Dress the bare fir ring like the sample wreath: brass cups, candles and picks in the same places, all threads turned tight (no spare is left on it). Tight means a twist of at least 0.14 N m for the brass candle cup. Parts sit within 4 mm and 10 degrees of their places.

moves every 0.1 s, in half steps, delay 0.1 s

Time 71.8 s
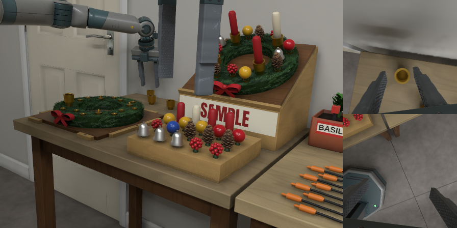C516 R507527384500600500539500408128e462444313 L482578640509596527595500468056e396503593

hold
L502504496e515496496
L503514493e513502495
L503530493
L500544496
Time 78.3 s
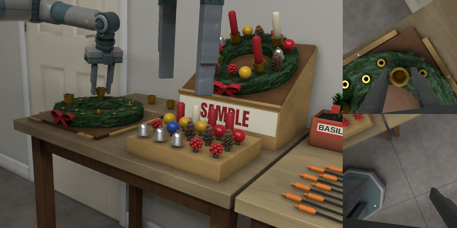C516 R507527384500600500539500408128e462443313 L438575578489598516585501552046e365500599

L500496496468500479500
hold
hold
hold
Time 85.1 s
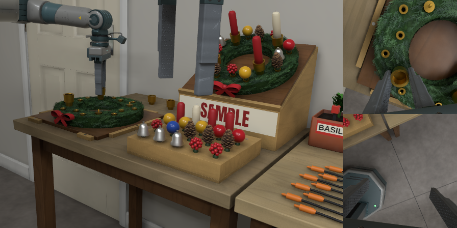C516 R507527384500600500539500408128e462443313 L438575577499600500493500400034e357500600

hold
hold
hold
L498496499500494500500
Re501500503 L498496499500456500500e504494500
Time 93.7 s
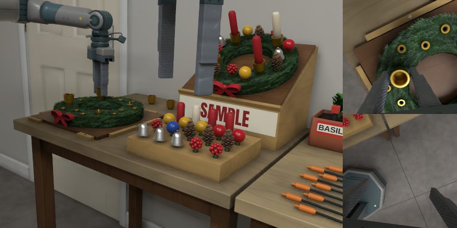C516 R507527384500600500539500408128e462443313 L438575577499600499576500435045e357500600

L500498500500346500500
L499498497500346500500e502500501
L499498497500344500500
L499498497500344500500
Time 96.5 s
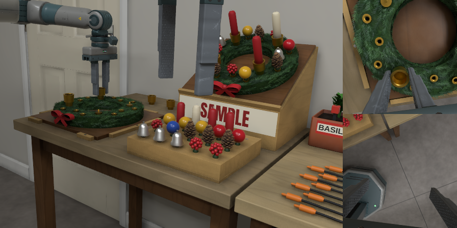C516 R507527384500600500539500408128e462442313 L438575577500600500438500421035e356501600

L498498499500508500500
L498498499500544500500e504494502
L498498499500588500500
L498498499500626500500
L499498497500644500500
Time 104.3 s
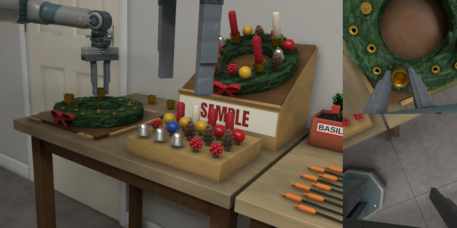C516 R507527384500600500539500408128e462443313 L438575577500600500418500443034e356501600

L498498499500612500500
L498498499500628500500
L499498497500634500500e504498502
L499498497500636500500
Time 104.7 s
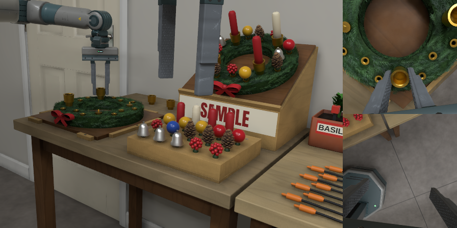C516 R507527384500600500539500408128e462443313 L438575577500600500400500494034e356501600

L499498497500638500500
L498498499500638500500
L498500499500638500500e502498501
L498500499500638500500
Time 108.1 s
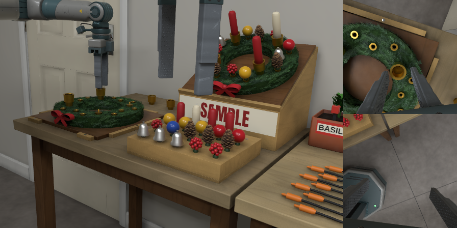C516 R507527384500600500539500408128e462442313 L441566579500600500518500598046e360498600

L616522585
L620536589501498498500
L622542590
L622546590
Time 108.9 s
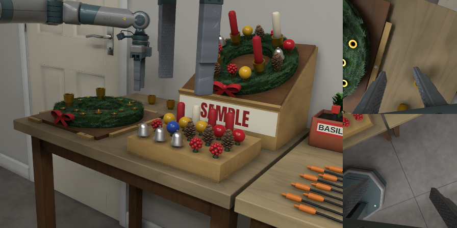C516 R507527384500600500539500408128e462443313 L476576605499600498516502599056e394502593

L547518536
L525508522503500497500
L512504512
hold
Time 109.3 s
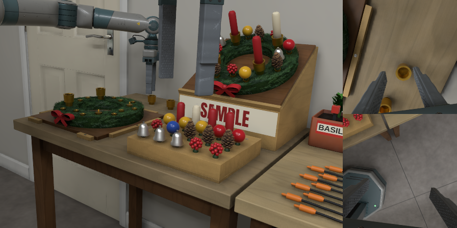C516 R507527384500600500539500408128e462443313 L484579611500600499515501599056e402503590

hold
hold
hold
L500510500
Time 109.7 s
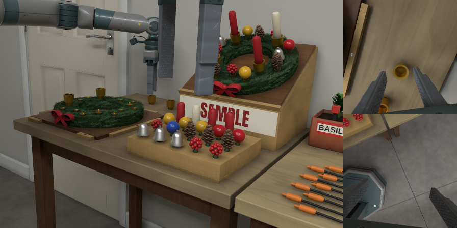C516 R507527384500600500539500408128e462443313 L484579612500600500515500599056e402503590

L501522503
L501542503
L500554500
L498546499
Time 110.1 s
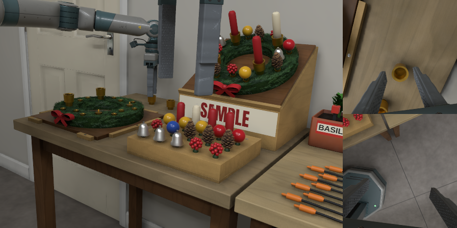C516 R507527384500600500539500408128e462443313 L485583612500600500515500599056e403505590

hold
L498510499
L498500499500500500460
L498498499500500500460
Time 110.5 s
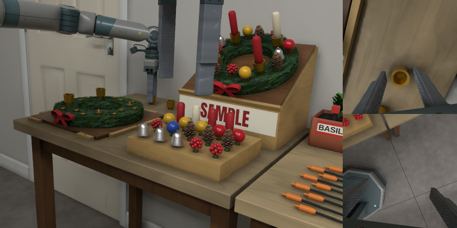C516 R507527384500600500539500408128e462443313 L485588612500600500515500599056e403508589

L498498499500500500460
L498498499500500500490
L498498499500500500490
L498498499500500500490
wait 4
L498482495
L494466484500496500500
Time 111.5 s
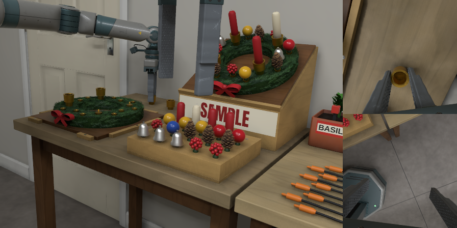C516 R507527384500600500539500408128e462443313 L485588612500600500515500599034e403508589

L487446457500484500500e475468511
Re507502503 L475436428500472500500e463460519
L468432405500460500500
L462434393500452500500
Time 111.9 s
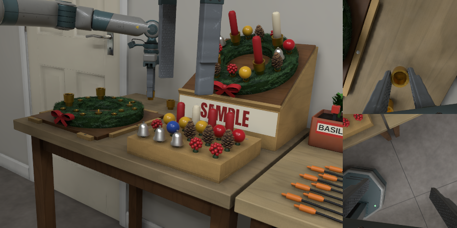C516 R507527384500600500539500408128e462443313 L482579604501600500504500600034e398502592

L463436387499446502500
L461440386497444501500
L461450386497444501500
L461460386497444501500
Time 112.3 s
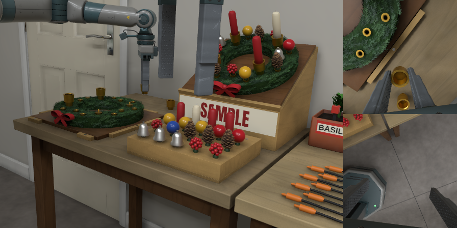C516 R507527384500600500539500408128e462443313 L477570587501600501476500597034e392498594

L461472386499444502500
L461478386499444502500
L462484384499446502500
L463488387498450499500
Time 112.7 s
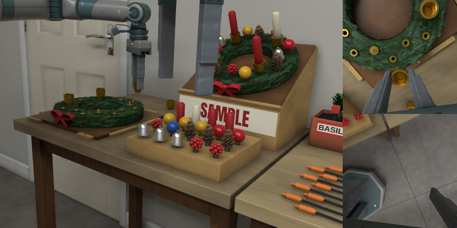C516 R507527384500600500539500408128e462443313 L473567572500600501452499588034e390496594

L468492405498460499500e511494496
L474496425498474499500e511492496
L484498453
hold
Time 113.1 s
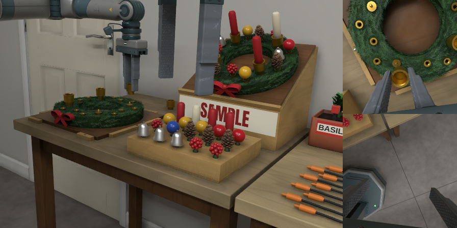C516 R507527384500600500539500408128e462443313 L468566557501600500435500576034e391495594

hold
hold
hold
L496518498
L496538498
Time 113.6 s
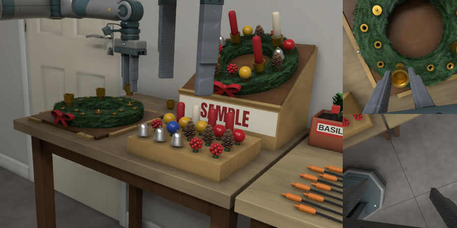C516 R507527384500600500539500408128e462443313 L468566556500600500434500575034e392495594

L496552498
L498550499
L498534499
hold
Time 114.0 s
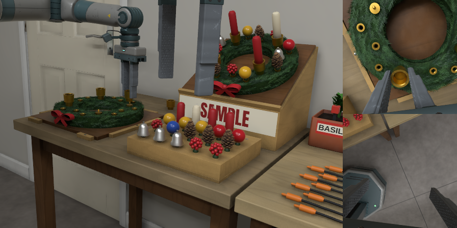C516 R507527384500600500539500408128e462443313 L468573555500600500434500575034e392499594

hold
hold
hold
L496504498500546500500
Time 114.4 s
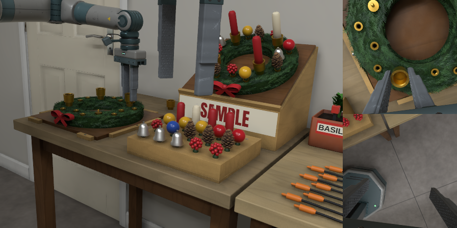C516 R507527384500600500539500408128e462443313 L468574555501600500434500575034e392499594

L496504498500592500500
Re503500503 L496504500500632500500e505500498
L496504500500648500500
L496504500500656500500
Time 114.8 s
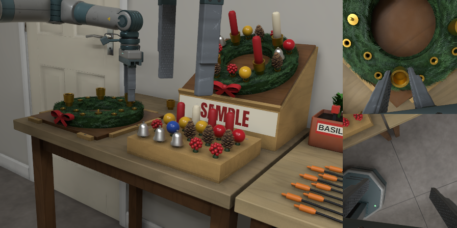C516 R507527384500600500539500408128e462443313 L468574555501600500472500596034e392499594

L497504501502658501500
L497504501502658501500
L497504501502658501500e505500498
L497504501500660500500
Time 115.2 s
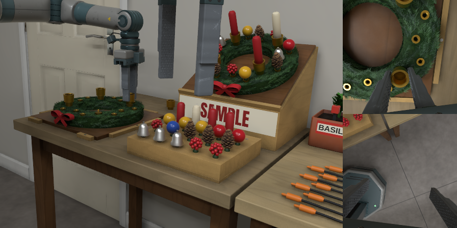C516 R507527384500600500539500408128e462443313 L468574556501600500551500586034e392499594

L498504499500660500500
L498504499500660500500
Re503502503 L498504499500660500500e508500497
L498504499500660500500
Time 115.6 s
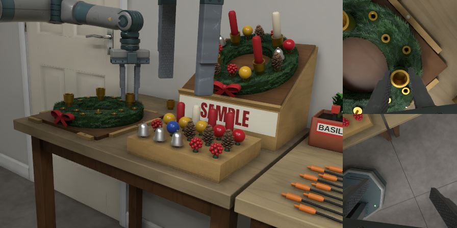C516 R507527384500600500539500408128e462443313 L468574556500600500598500520034e392499594

L498504499500660500500
L498504499500660500500
L498504499500658500500e503500499
L498504499500658500500
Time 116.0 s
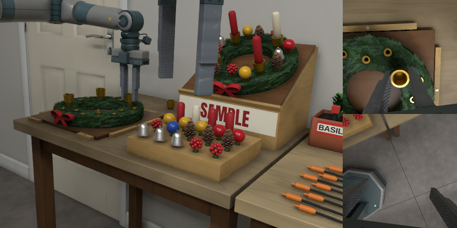C516 R507527384500600500539500408128e462443313 L468574556500600500581500441034e392499594

L498504499500658500500
L499504497500660500500
L499504497500652500500e503500499
L499504497500614500500
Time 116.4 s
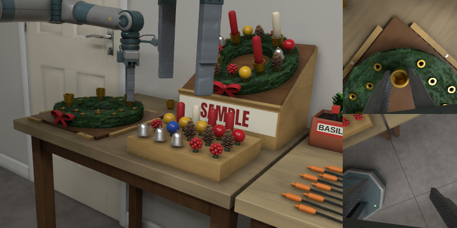C516 R507527384500600500539500408128e462443313 L468575556500600500502500400034e392499594

L499504497500568500500
L499504497500532500500
hold
hold
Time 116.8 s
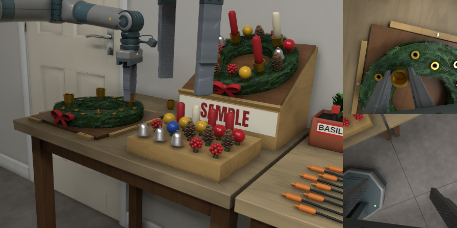C516 R507527384500600500539500408128e462443313 L468575555500600500473500404034e393499594

hold
hold
L498504499500500500512
hold
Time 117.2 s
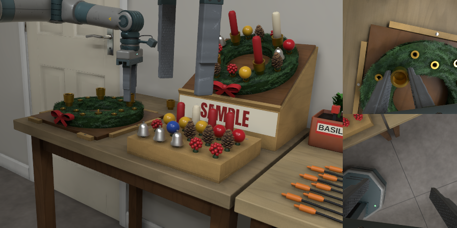C516 R507527384500600500539500408128e462443313 L468575555500600500472500404046e393499594

L498502499
hold
L498498499500494500500
L498498499500456500500
L498498499500412500500
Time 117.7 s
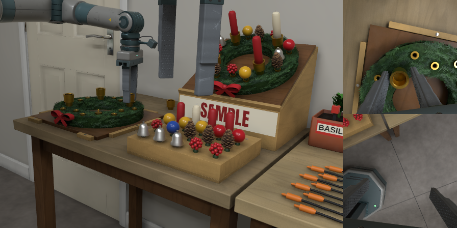C516 R507527384500600500539500408128e462443313 L468575555500600500473500404046e393499594

L498498499500374500500
L497498501500356500500e497498501
L497498501501348498500
L497498501501346498500
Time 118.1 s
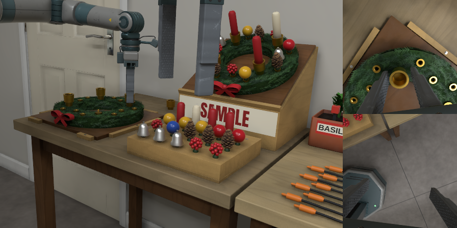C516 R507527384500600500539500408128e462443313 L468575555499600500525500403046e393499594

L498498499500346500500
L498498499500346500500e503502499
L498498499500344500500
L498498499500344500500
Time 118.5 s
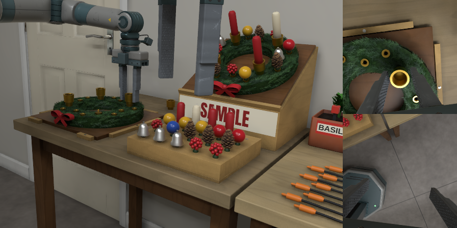C516 R507527384500600500539500408128e462443313 L468575555500600500592500460046e392499594

L498498499500344500500e500498500
L498498499500346500500
L499498502500346500500
L498498499500346500500
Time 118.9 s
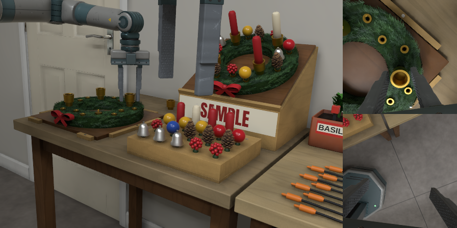C516 R507527384500600500539500408128e462443313 L468575555500600500595500530046e392499594

L497498501500344500500e503502499
L498498499500344500500
L497498501501344498500
Re504498506 L498498499501346498500e503498499
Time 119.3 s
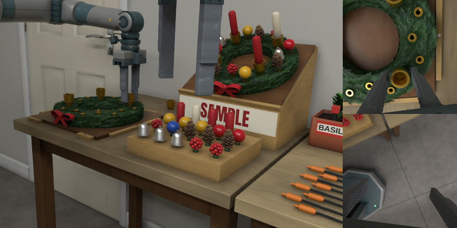C516 R507527384500600500539500408128e462443313 L468575555500600500543500590046e392499594

L497498501500346500500
L498498499500346500500
L498498499500346500500
Re502498505 L498498499500344500500e505498498
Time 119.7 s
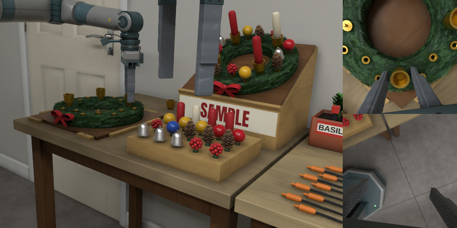C516 R507527384500600500539500408128e462443313 L468575555500600500464500593046e392499594

L498498499500344500500
L497498501500344500500
L497498501500346500500
L497498501500346500500e506498496
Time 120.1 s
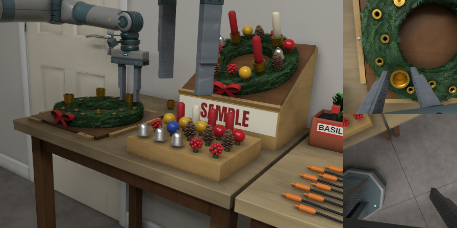C516 R507527384500600500539500408128e462443313 L468575555500600500404500528046e392500594

L498498499500346500500
L498498499500352500500
L498496499500390500500
L498498499500434500500
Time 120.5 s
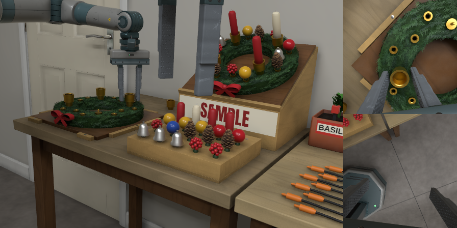C516 R507527384500600500539500408128e462443313 L468575556500600500409500460046e392499594

hold
L498500499500490500460
L498498499500498500460
L498498499500500500460
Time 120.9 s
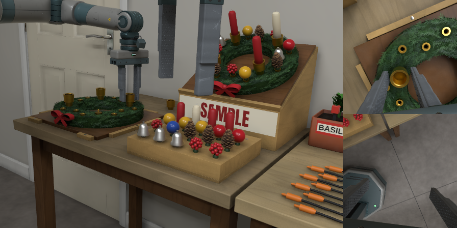C516 R507527384500600500539500408128e462443313 L468575556500600500424500435035e392499594

L498498499500500500490
L498498499500508500490
L498498499500546500490
L498498499500590500500
L498498499500626500500e503496499
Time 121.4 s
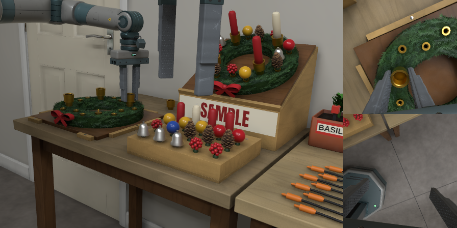C516 R507527384500600500539500408128e462443313 L468575556500600500421500439034e392500594

L498498499500644500500
L498498499500650500500
L498498499500654500500
L498498499500654500500e503500499
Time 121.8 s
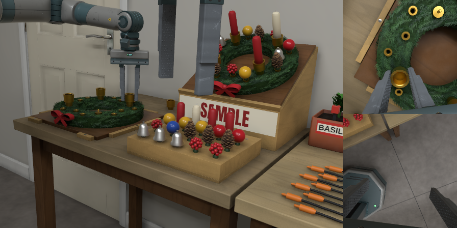C516 R507527384500600500539500408128e462443313 L468575556500600500401500513034e392499594

L498498499500656500500
L498498499500654500500
L497498501500656500500
L497498501500654500500e500498500
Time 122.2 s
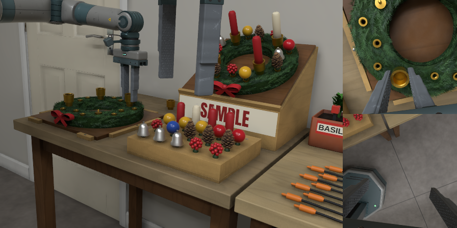C516 R507527384500600500539500408128e462443313 L468575556500600500442500581034e392500594

L497498501500656500500
L497498501500654500500
L497500501500656500500
L497500501500656500500e503498499
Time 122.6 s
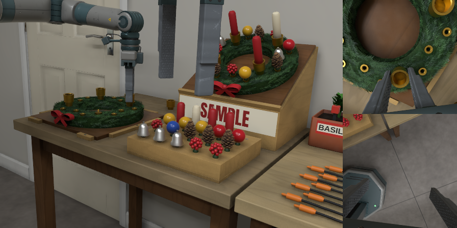C516 R507527384500600500539500408128e462443313 L468575555500600500509500600034e392499594

Re505504502 L497500501500656500500
L497500501500654500500
L497500501500654500500e500498500
L497500501500654500500
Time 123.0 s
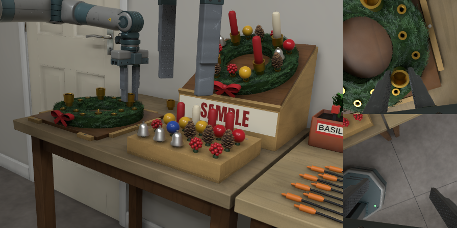C516 R507527383500600500539500408128e462443313 L468575555500600500584500554034e392499594

L497500501500656500500
L497500501500656500500
L497500501500656500500e500498500
L497500501500654500500
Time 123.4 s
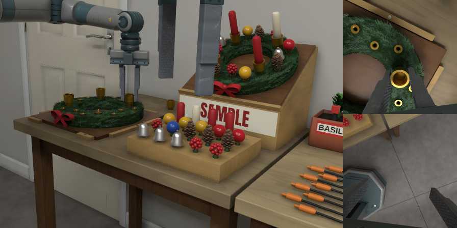C516 R507527383500600500539500408128e462443313 L468575555500600500599500485034e392499594

L497500501500654500500
L497500501500654500500
L497500501500656500500
Re501500503 L497500501500656500500e505498498
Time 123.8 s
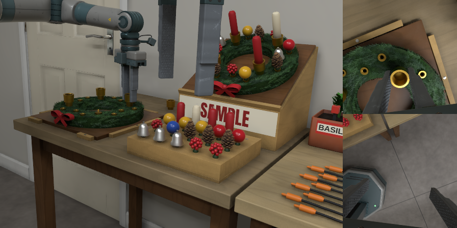C516 R507527384500600500539500408128e462443313 L468575555500600500557500418034e392499594

L497500501500648500500
L497500501500610500500
L497500501500566500500
hold
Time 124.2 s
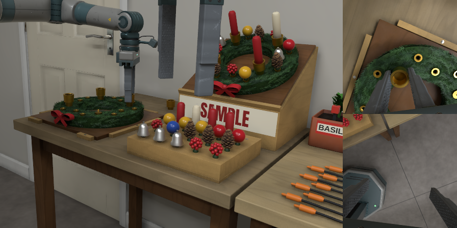C516 R507527384500600500539500408128e462443313 L468575556500600500480500402034e392499594

hold
hold
hold
L498500499500500500512
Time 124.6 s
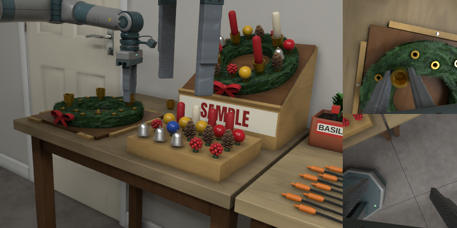C516 R507527384500600500539500408128e462443313 L468575556500600500472500404034e392499594

hold
hold
hold
L498496499500492500500
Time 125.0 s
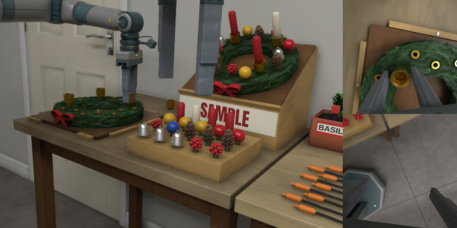C516 R507527384500600500539500408128e462443313 L468575556500600500472500404046e392499594

L498496499500456500500
L498498499500412500500
L498498499500374500500e503500499
L498498499500356500500
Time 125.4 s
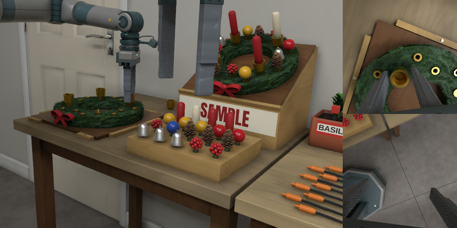C516 R507527384500600500539500408128e462443313 L468575555500600500506500400046e392499594

L500498500500348500500
L498498499500346500500e500498500
L497500501500346500500
L497498501500346500500
